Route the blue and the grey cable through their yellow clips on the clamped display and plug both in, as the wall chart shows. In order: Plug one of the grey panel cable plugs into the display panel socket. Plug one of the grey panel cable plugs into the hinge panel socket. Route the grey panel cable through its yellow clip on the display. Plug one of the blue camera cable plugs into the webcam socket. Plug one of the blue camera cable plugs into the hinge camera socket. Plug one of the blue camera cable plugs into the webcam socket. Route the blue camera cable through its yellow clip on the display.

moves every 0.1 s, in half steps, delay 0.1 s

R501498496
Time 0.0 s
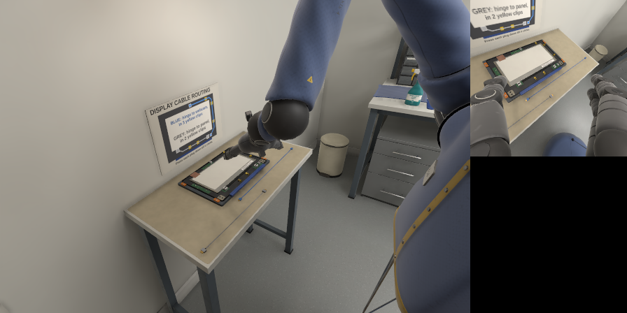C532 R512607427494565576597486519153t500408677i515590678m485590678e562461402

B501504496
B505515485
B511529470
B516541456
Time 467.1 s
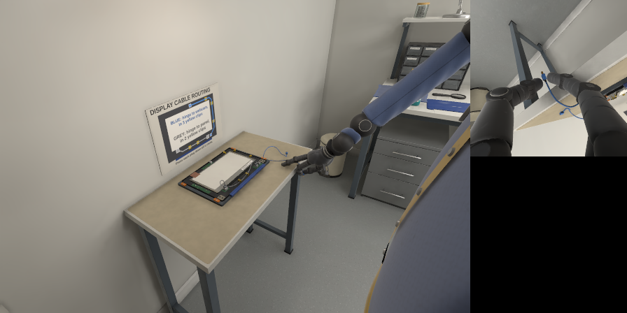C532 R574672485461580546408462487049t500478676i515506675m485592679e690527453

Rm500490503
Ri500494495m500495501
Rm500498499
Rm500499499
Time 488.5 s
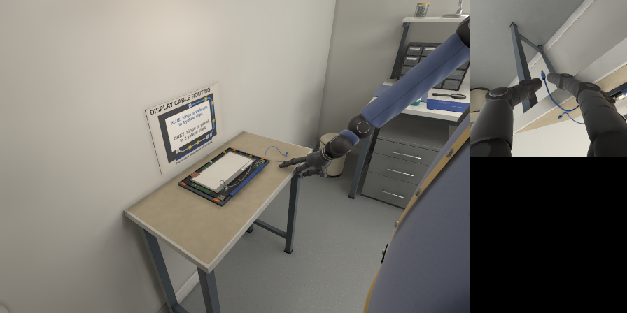C532 R573674483462580546408464487057t500476677i515506675m485604672e687527455

hold
R501498498
R501500498
R501502498
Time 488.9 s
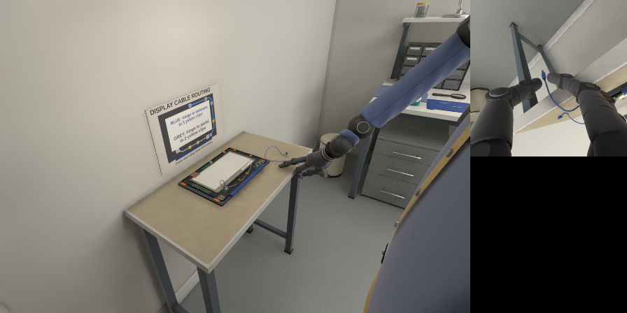C532 R573674483462580546408464487057t500476677i515506675m485604671e687527455

R503502499m500499501
Rm500497502
R501500498m500495504
Rm500493505
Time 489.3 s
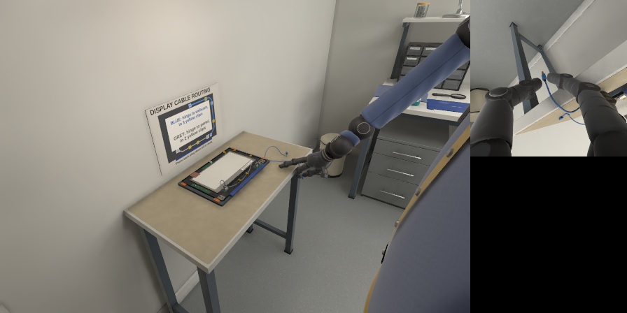C532 R573675483462580546408464487057t500476677i515506675m485606671e687528455

Rm500491506
Rm500489506
Rm500496502
Rm500504496
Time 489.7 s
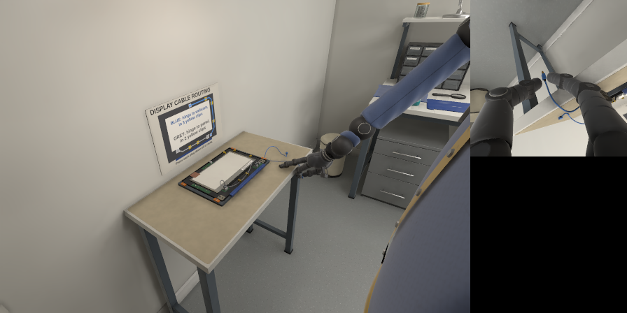C532 R573675483461580546408463487057t500476677i515506675m485604673e687528455

Rt500502500m500508494
Rm500508494
Rm500502497
Rm500496502
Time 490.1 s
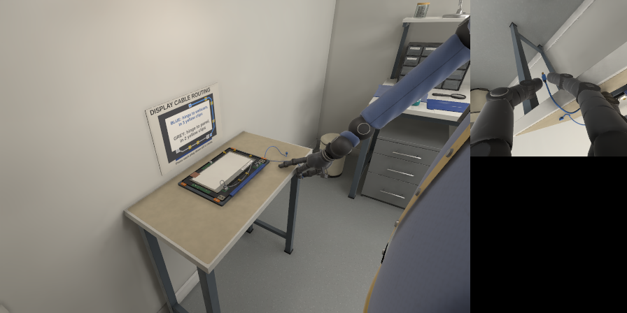C532 R573675483462580546408464487059t500478677i515506675m485611667e687528455

Rm500493505
hold
Rm500494505
Rm500490506
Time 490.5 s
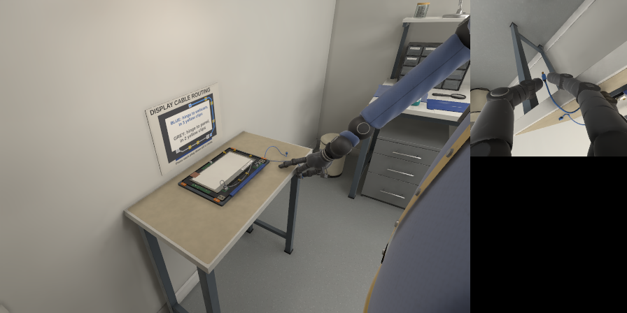C532 R573675483462580546408464487056t500478677i515506675m485607670e687528455

Rm500487507
Rm500486507
Rm500488506
Rm500489505
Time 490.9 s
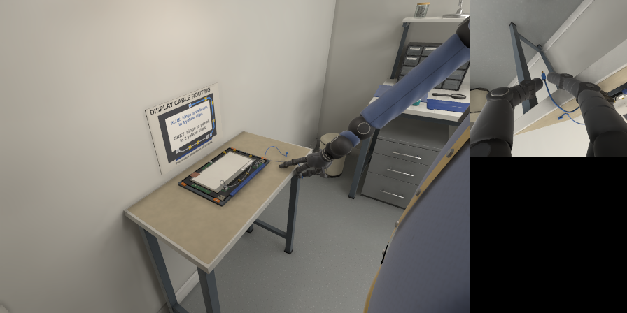C532 R573675483461580546408463486055t500478677i515506675m485604672e687528455

Rm500491504
Rm500499500
Rm500516490
Rm500520486
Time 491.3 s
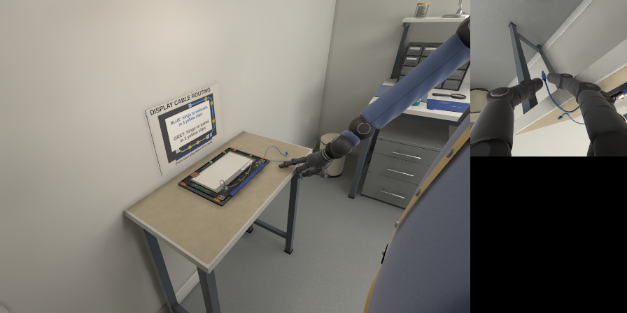C532 R573675483461580546408463487055t500478677i515506675m485604671e687528455

Rm500520485
Rm500507494
Rm500501499
Rm500496503
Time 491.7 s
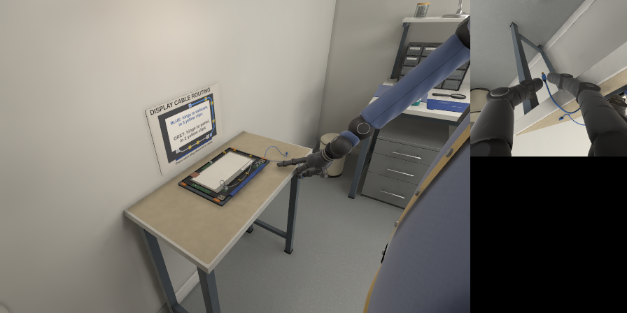C532 R573675483462580546408464487064t500478677i515506675m485623658e687528455

Rm500495504
hold
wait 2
R498496499
hold
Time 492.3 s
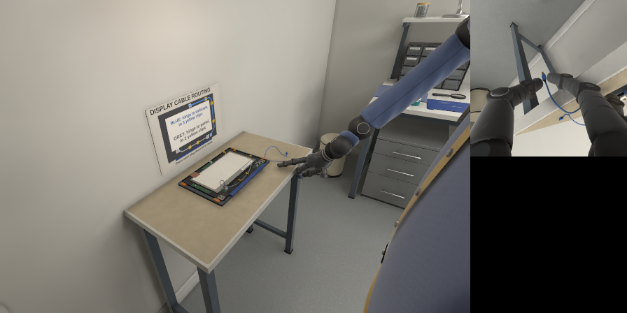C532 R573675483462580546408464487062t500478677i515506675m485618663e687528455

hold
hold
Ri500494495
hold
hold
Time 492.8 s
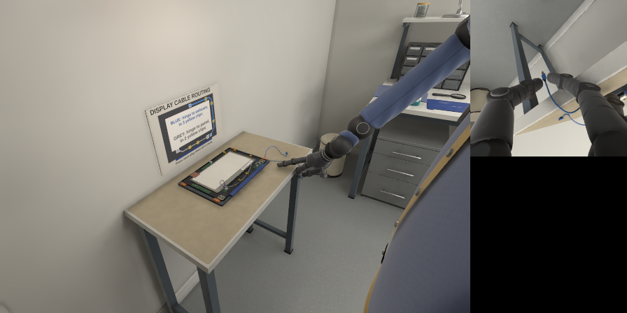C532 R573675484462580546408464487061t500478677i515505675m485618663e686528455

hold
hold
hold
hold
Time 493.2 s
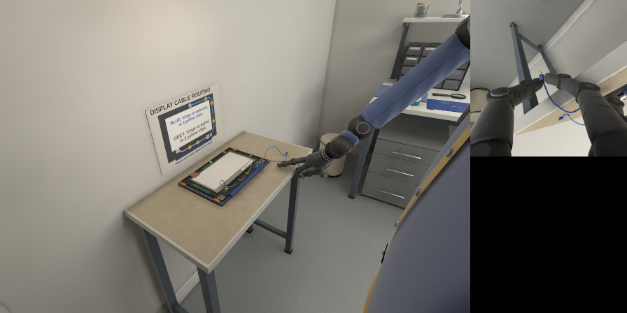C532 R573675483462580546408464487059t500478677i515500671m485618663e687528455

hold
hold
Rt500504500
hold
Rt500504500
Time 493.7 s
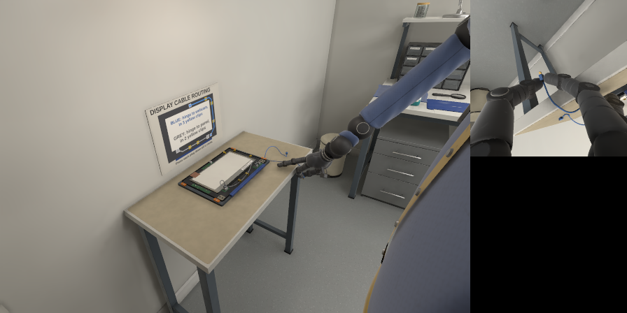C532 R573675484462580546408464487059t500478677i515500671m485618663e687528455

Rt500506499
Rt500507498i500498499
Rt500509497i500497499
Rt500508497i500496498
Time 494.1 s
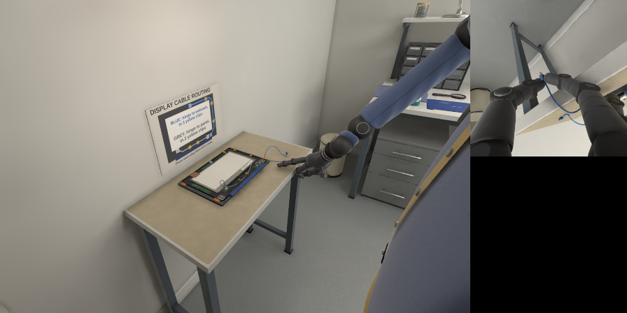C532 R573675483462580546408464487055t500483677i515501671m485618663e687528455

Rt500507496i500494497
Ri500492497
hold
hold
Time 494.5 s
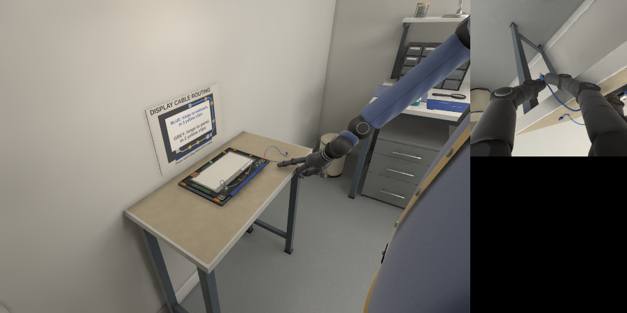C532 R573675483462580546408464487053t500484676i515501671m485618663e687528455

Rt500498501i500496497
Ri500494494
hold
Rt500503499i500493493
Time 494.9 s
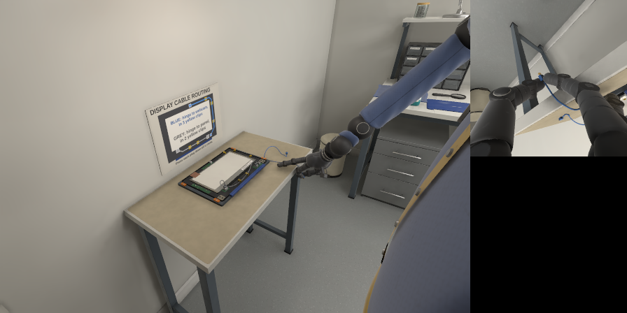C532 R573675483462580546408464487055t500481677i515499670m485618663e687528455

Rt500507497
Rt500510495i500496498
hold
hold
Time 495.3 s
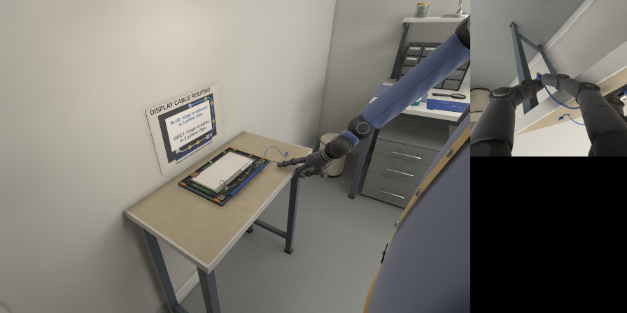C532 R573675483462580546408464487053t500482676i515496665m485618663e686528455

Rt500502500i500502505
Rt500504499i500501504
Rt500506498i500501504
Rt500508497i500501504
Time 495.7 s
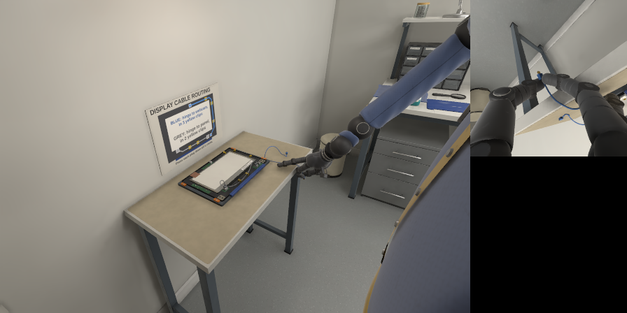C532 R573675484462580546408464487053t500482676i515498669m485618663e686528455

R501496496t500509495i500501502
R504490495t500509494i500499500
R504484495
R504476495
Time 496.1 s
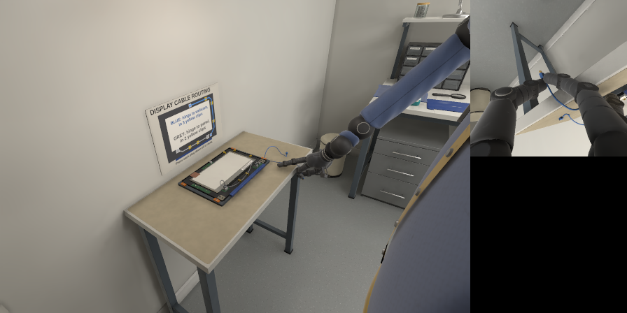C532 R573675483462580546408464487049t500487674i515500672m485618663e687528455

R504472495
R503466497
R501462498
R498458499502498501500
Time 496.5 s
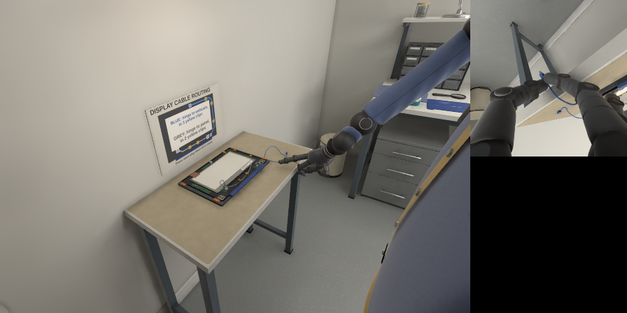C532 R574669483462580546408464487048t500488672i515500671m485618663e691526453

R494456500503494503500
R489458502502490505500
R488460504503488508500
R483464504505484510500
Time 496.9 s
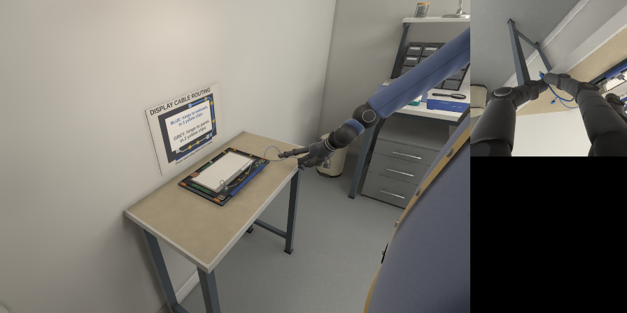C532 R573661483459579546409462483048t500488672i515500671m485618663e696523450

R479470505506482511500
R476480506506480511500
R474486505508478514500
R474492505508478514500
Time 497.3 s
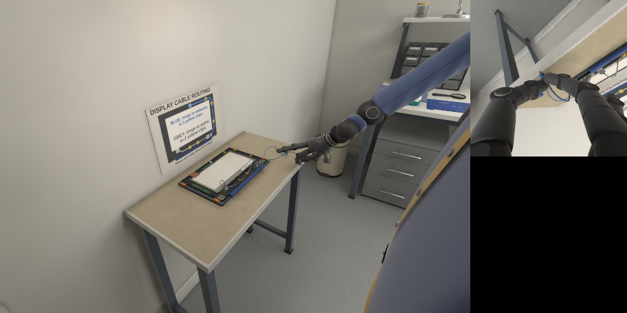C532 R569656485448574543415457471048t500488672i515500671m485618663e699522448

R475496503508478514500
R473498503506478513500
R477500504506480513500
R480500503506484513500e483508511
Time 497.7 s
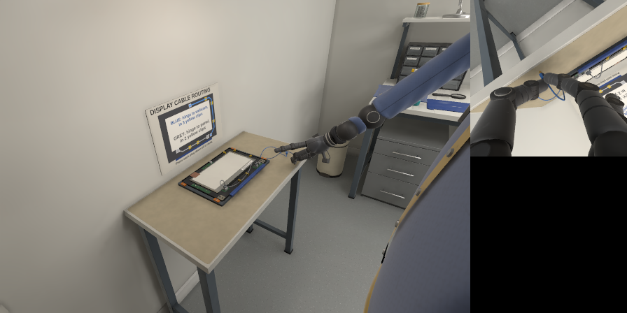C532 R563655486436567537425452456048t500488672i515500671m485618663e698523448

R484502502505488508500e482502512
R489500500502492505500e486502509
Re495506502
R501498496
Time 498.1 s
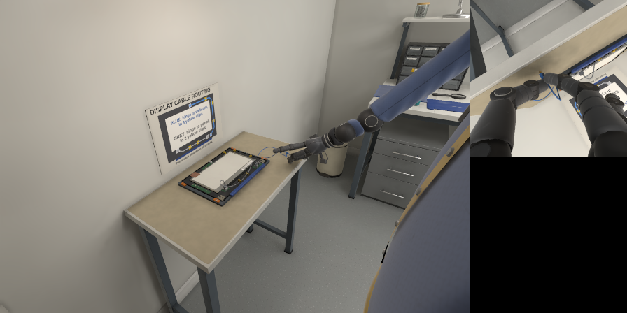C532 R559656487428562532432449447048t500488672i515500671m485618663e696523450

hold
hold
hold
R499498497500496500500
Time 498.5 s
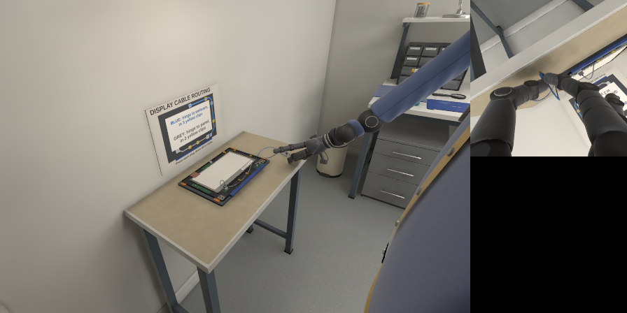C532 R559656487428562532433448447048t500488672i515500671m485618663e696524450

R499500497500494500500
R500500500500492500500
R501500498498492499500
R500500500498492499500
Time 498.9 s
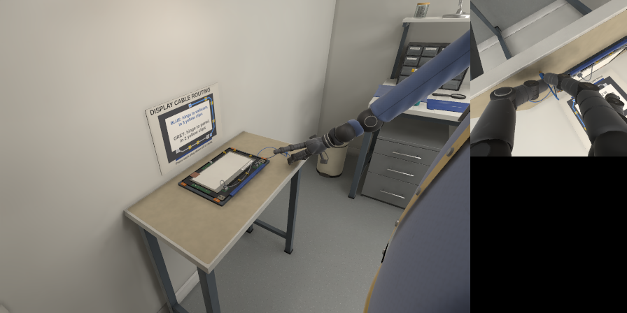C532 R559657487427562528435448445048t500488672i515500671m485618663e696524450

R501498498498490499500
R501498498500490500500
R501500498500492500500
R499500497498492499500
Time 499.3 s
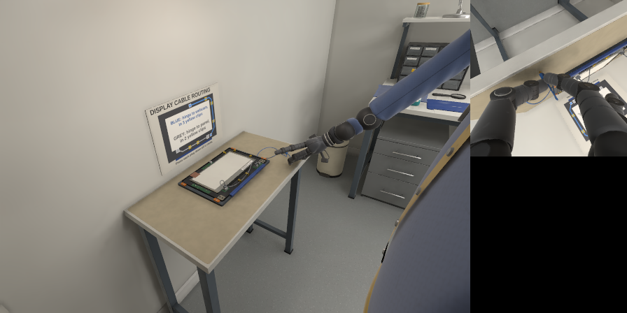C532 R559657487425562523439448441048t500488672i515500671m485618663e696523450

R500500500498492499500
R500500500498490499500
R501500498498490499500
R501500498501492498500
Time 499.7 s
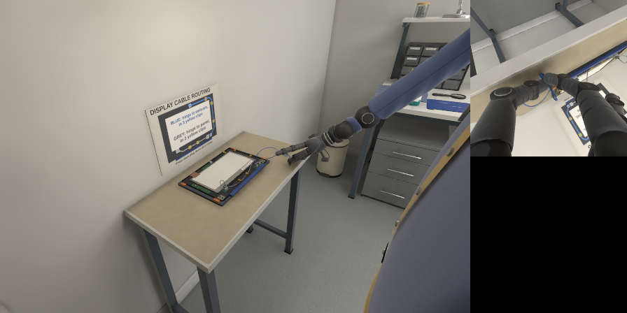C532 R559658487424563517442447438048t500489672i515500671m485618663e695523450

R499502497500492500500
R499502497498492499500
R501502498498492499500t500492506i500497497
Rt500488507i500494494
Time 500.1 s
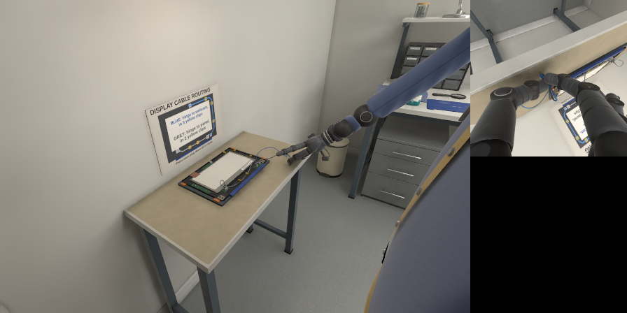C532 R559658487423563512446447435048t500489672i515501671m485618663e695523451

Rt500484509i500493494
R499502497t500485506i500491492
Rt500496501i500492494
Rt500502497i500494497
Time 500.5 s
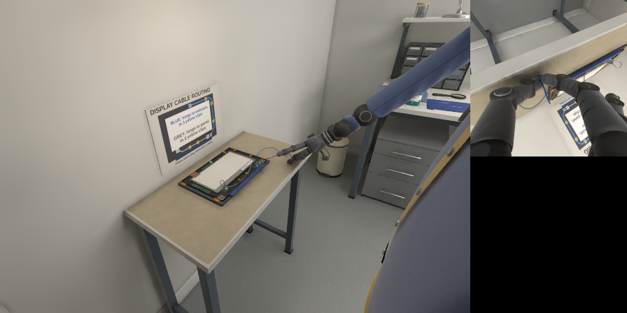C532 R559658487423563511447447434056t500478679i515495665m485618663e695523451

Rt500504496i500499503
Rt500507495i500502505
Rt500511494i500504506
Rt500516492i500508507
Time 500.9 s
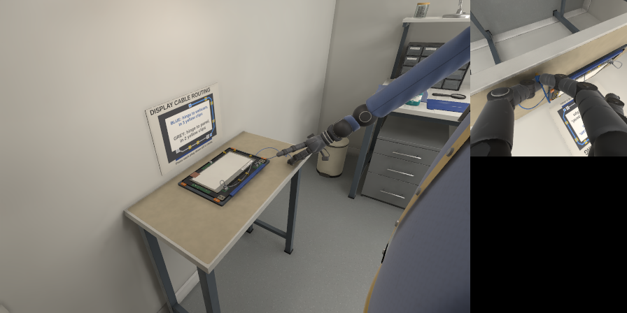C532 R559659487423563511447447434055t500479676i515494666m485618663e694523451

Rt500520491i500511507
Rt500522490i500509505
Rt500507499i500501500
Rt500492505i500494496
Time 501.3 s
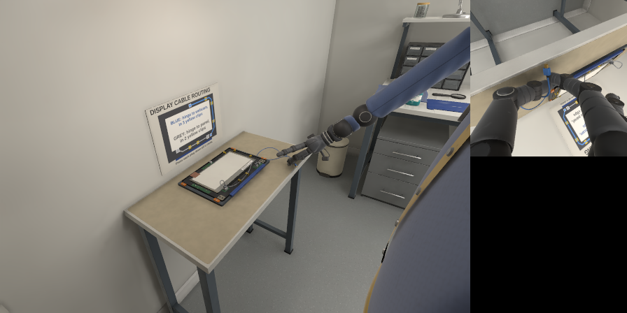C532 R559659487423563511446447434043t500497669i515507675m485618663e694523451

Rt500486507i500491494
Rt500487506
Ri500495497
hold
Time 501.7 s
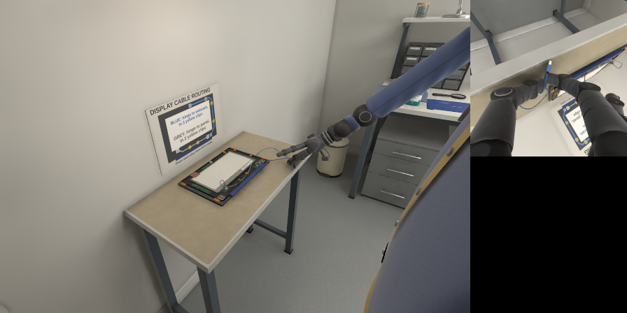C532 R559659487423563511446447434053t500483676i515499669m485618663e694523451

hold
hold
hold
hold
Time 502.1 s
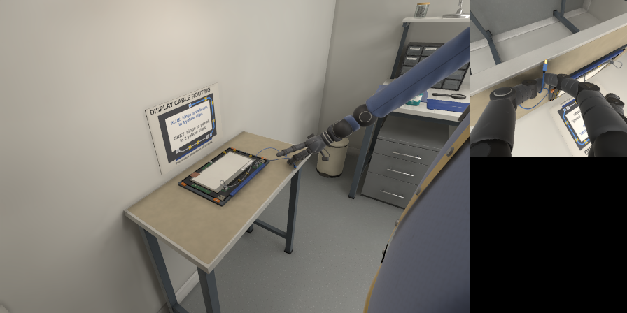C532 R559659487423563511446447434053t500482676i515498669m485618663e694523451

hold
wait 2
Ri500509506m500495503
Ri500519508m500483511
Ri500518507m500482511
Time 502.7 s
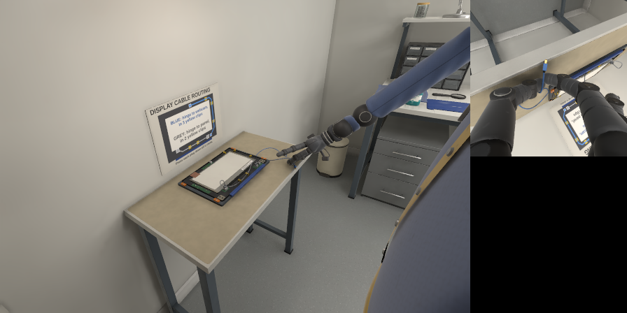C532 R559659487423563511446447434054t500482676i515502672m485615664e694523451

Ri500516504m500484509
Ri500514502
Rm500496502
hold
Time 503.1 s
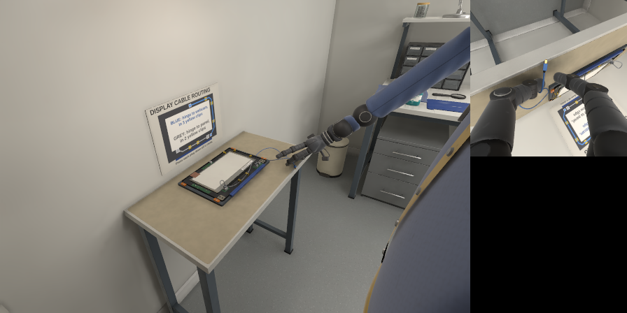C532 R559659487423563511446447434056t500482677i515522678m485597675e694523451

hold
hold
R505496493501500492500
R510494491502500484500
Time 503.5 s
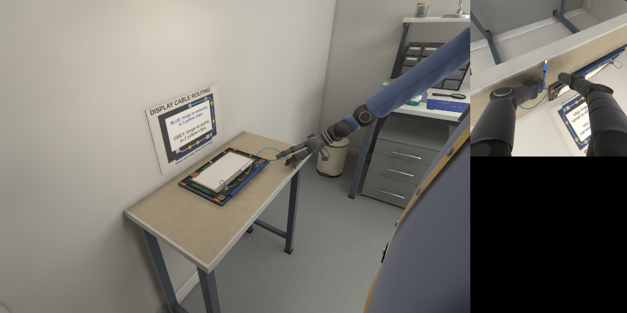C532 R559659487424564511446447434057t500482677i515527678m485597675e694523451

R511492489503500480500
R511494489502500479500
R505496491502500477500
R500496494503498475500
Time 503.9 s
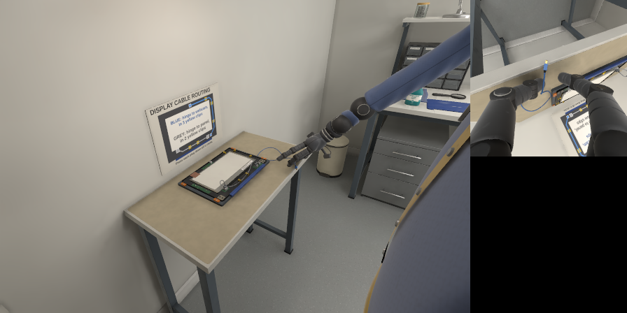C532 R561658485433573513439456434057t500482677i515527678m485597675e696521450

R498496495501498475500
R497496497501500475500
R497496497502500473500e465492523
R495496496504500474500
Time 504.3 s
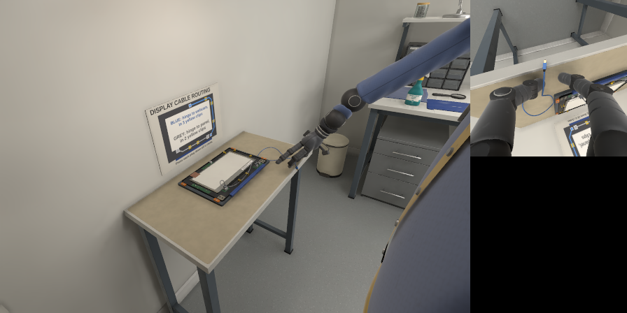C532 R562659485446583513433468433057t500482677i515527678m485597675e692520452

R495496496504500474500
R497498497502500473500
R495498496502500473500
R497498497501500475500
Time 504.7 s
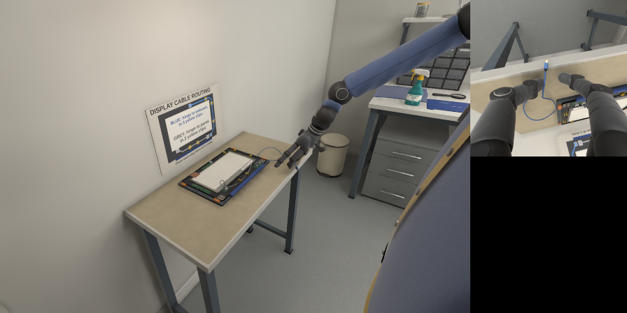C532 R562659485462591515429481432057t500482677i515527678m485597675e684519457

R497496497503500482500
hold
hold
hold
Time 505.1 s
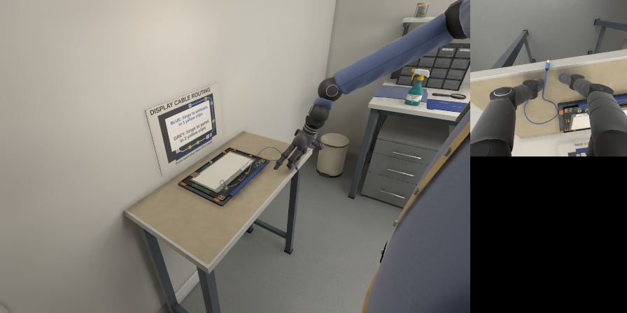C532 R561659485471594516428489432057t500482677i515527678m485597675e677519461

hold
Ri500484498
Ri500480494
Ri500480493
